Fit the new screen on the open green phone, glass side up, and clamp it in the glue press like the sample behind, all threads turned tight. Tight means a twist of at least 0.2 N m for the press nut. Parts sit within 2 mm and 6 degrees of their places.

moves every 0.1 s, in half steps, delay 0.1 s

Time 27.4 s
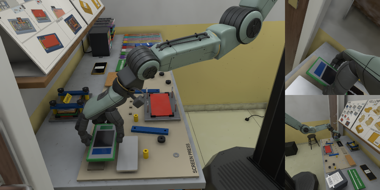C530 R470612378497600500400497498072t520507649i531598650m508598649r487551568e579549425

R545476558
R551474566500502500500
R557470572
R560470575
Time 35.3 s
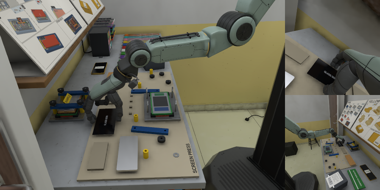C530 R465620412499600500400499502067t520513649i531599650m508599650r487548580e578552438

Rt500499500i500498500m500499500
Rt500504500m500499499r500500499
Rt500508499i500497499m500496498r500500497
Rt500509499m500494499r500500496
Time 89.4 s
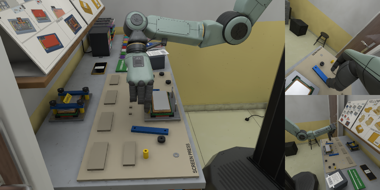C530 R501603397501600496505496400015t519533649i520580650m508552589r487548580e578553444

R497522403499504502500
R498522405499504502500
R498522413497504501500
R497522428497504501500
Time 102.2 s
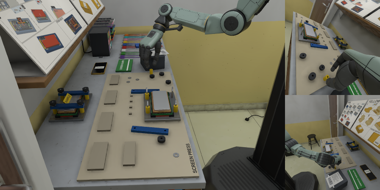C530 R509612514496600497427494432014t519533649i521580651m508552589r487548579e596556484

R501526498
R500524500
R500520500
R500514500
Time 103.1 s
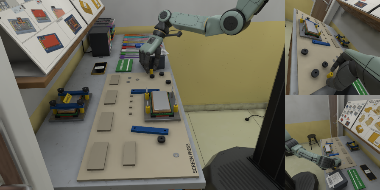C530 R509619514497600497427495432014t519533649i521580651m508552589r487548579e595556485

hold
Rt500506500i501493500
Rt500506500i501493500
Rt500506500i501493500
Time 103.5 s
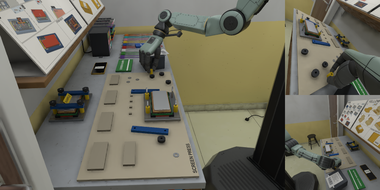C530 R509619514497600497427495432003t520540649i521572651m508552589r487548579e595556485

Rt500503499i500496499
Rt501507497i501493497m500500498r500500498
Ri501493497m500499496r500500496
Rt501510497i502491497
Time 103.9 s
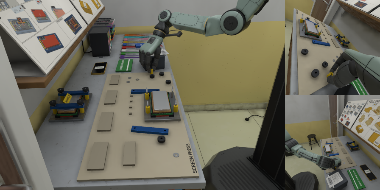C530 R509619514497600497427495432001t520541649i521570650m508552588r487548578e595556485

Rm500500496r500500496
Ri501491498m500500496r500500497
hold
R501498498m500500496r500501497
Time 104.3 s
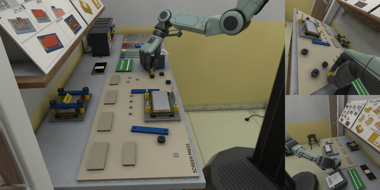C530 R509619514497600497427495432001t520542649i521571651m508552583r487548574e595556485

R501490496
R502480492
R507474477500496500500m500501497r500501498
R513474460500490500500
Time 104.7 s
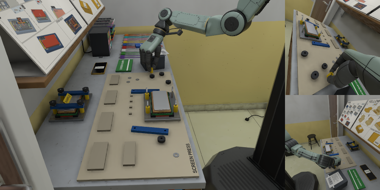C530 R510615511496600497427495432001t520541649i521570651m508552580r487550571e597557483

R517474440498486499500
R521474427498480499500
R525474413500474500500
R528474404500472500500
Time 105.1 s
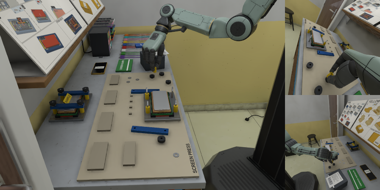C530 R514610498497600496436495423001t520541649i521570651m508553578r487550570e600560478

R529474400498470499500
R530474398498468499500
R530476398498468499500
R529476400498468499500
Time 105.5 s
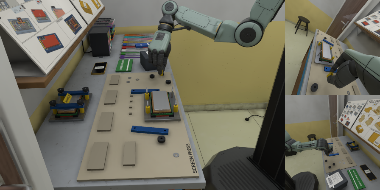C530 R521603473497600496458495409001t520541649i521570651m508553578r487550570e606564467

R527478406498472499500
R524484411496476499500
R522492423496480499500
R517500438498486499500
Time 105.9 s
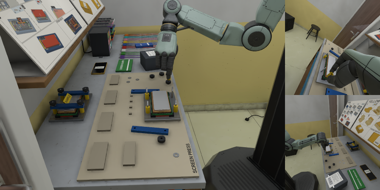C530 R526600455498600495475495403001t520541649i521570651m508553578r487550570e608565462

R511508459498492499500
R505514478498496499500
R503512490
hold
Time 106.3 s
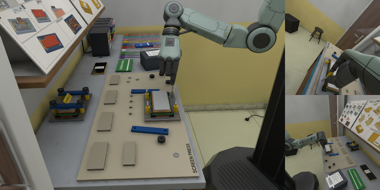C530 R528602447499600495480495402001t520541649i521570651m508553578r487550570e611566459

hold
hold
R499502502499500497500
R497504501497500497500
R497506501
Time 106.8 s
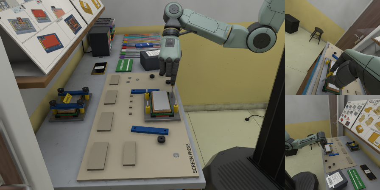C530 R528602447500600494480494402001t520541649i521570651m508553578r487550570e610566459

R500506500
R500506500
R500506500
R500506500
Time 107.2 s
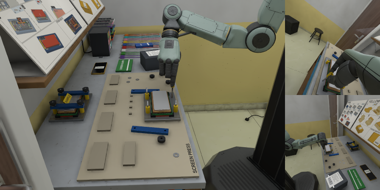C530 R528604447500600493480493402001t520541649i521570651m508553578r487550570e610566459

R500506500
R500504500
hold
hold
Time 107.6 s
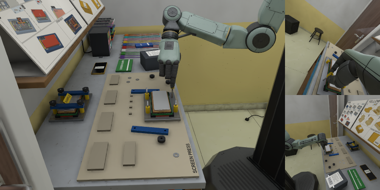C530 R528605447500600493480493402001t520541649i521570651m508553578r487550570e610566459

R500512500
R500524500t501508498i502490497r500501499
R500532500
R500534500
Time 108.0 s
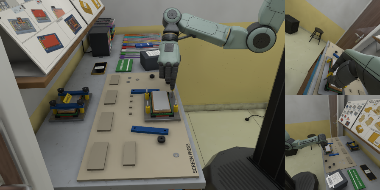C530 R528607447500600493480493402001t520541649i521570651m508553578r487550569e611566459

R500532500
R500526500
R500518500
R500512500
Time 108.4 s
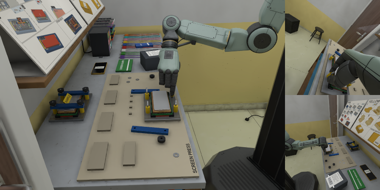C530 R528614447500600493480493402002t520541649i522570651m508553578r487551569e611566459

R500506500
hold
hold
Rt501506499i500493498
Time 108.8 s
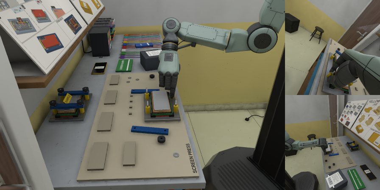C530 R528616447500600493480493402002t520541649i522570651m508553578r487551569e612566459

Rt500502499i500498499
Rt500499500i500501500
hold
Rt500499500i500501500
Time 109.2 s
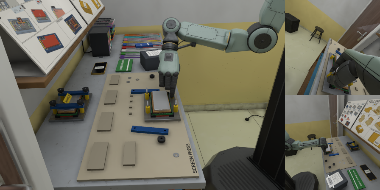C530 R528616447500600493480493402004t519540649i522571651m508553578r487551569e612566459

Rt500499500i500501500
Rt500497500i500503500
Rt500494500i499507500m500500502r500499503
Rt500493499i499508499m500499506r500499506
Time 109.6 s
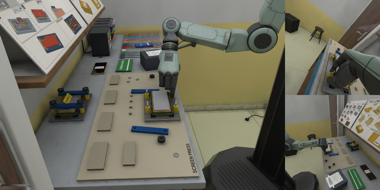C530 R528616447500600493480493402008t519537649i521574651m508553578r487551569e612566459

Rm500499505r500497508
Rt500498500m500500503r500499506
Ri499501500m500500503r500499505
hold
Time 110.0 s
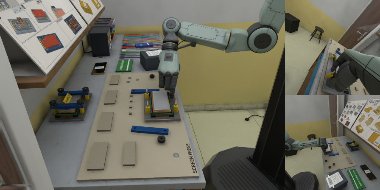C530 R528616447500600493480493402016t519532649i521580650m508552583r487549578e612566459

Rm500500503
Ri500499500m500500503r500500501
hold
Rm500500503
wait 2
R500488500
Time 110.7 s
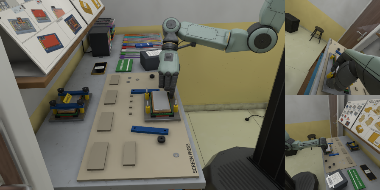C530 R528616447500600493480493402015t519532649i520580650m508552589r487549580e612566459

R500474500
R500460500
R502454501
R500456500
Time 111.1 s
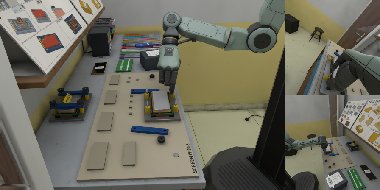C530 R528608447500600493480493402015t519532649i520580650m508552589r487549580e611566459

R500466500
R500480500501500498500
hold
hold
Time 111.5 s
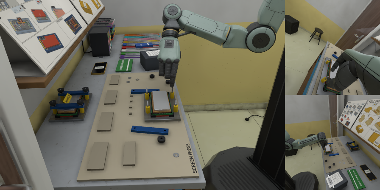C530 R528603447500600494480494402015t519532649i520580650m508552589r487549580e610566459

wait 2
Rt500496501i499506501
Rt500482502i499521502
Rt500468501i499536500
Rt501463498i500537497
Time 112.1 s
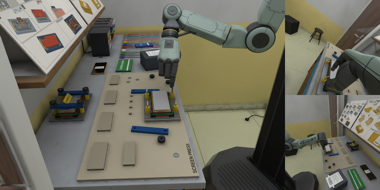C530 R528603447500600494480494402024t519527650i519587652m508552589r487549580e610566459

Rt501471496i501525496
hold
hold
Rt500498500
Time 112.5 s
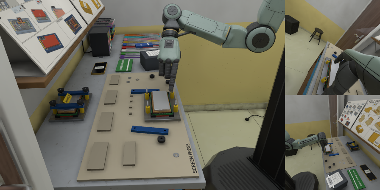C530 R528603447500600494480494402080t520489648i520625648m508552589r487549580e610566459

hold
hold
R497500501t500507501i500498500
R492500504t500510501i500495501
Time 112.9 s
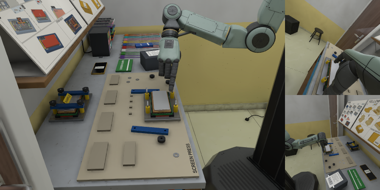C530 R528603447500600494480494402083t520487647i520625648m508552589r487549580e610566459

R487500507500498500500t500511501i500492502
R485500508t499510500i499491501
R482500509t499510500i499489501
R481500509502498501500t500511500i500489500
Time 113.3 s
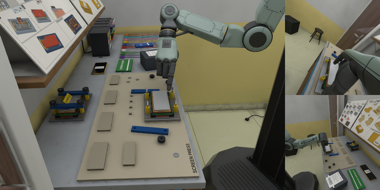C530 R526603449501600493481494402066t520499649i520617650m508552589r487549580e607565460

R477498512502496501500t500510498i500490500
R475500513t501510491i500490496
R472500516502496501500t502511483i500489490
R469500518502496501500t502510482i501490485
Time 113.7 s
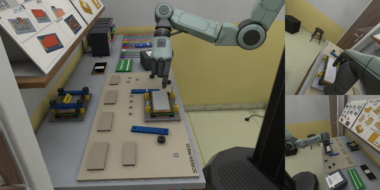C530 R520603452501600494483495402042t520515644i519601648m508552589r487549580e600563463

R467498517501496503500i502491484
R466500516501496503500t501506495i503491490
R465500518502496501500t501506499i502491496
R467500519502494501500t500504500i500497499
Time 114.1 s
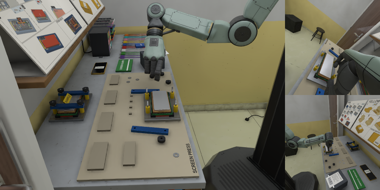C530 R512603456500600495487495401026t522524629i522588631m508552589r487549580e592559465

R467504519502494501500t500501500i500496500
R467506519502496501500
R467508517502496501500t500501500
R467510517502496501500i500499499
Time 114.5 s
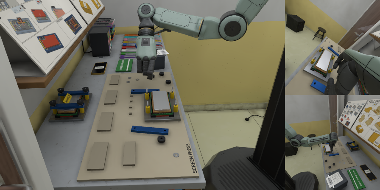C530 R505604460500600496491497400021t522527629i523583631m508552589r487549580e583555468

R470514516502496501500t501504499i501496498m500500498r500500498
R472518514501496503500t500502500i500501500m499500500r500499500
R477522512501496503500i500501501r500500501
R482522511502498501500r500500501
